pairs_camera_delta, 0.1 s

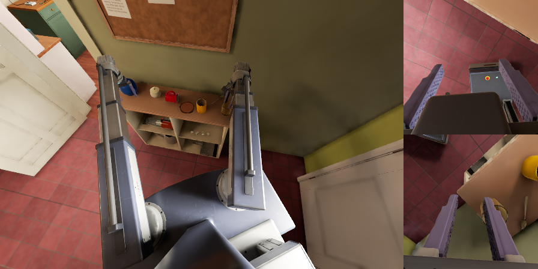R 160 -188 877, -11 50 86, -53 -76 37, 36. L -464 -236 905, 0 48 88, 93 -32 18, 80. Camera 1849, 0 -48 -88

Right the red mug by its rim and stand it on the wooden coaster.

R: position x=-48 y=-38 z=+14 rotation rx=-1.5 ry=-4.4 rz=+8.7 | L: position x=-2 y=+2 z=-1 rotation rx=+0.0 ry=-0.2 rz=-0.3
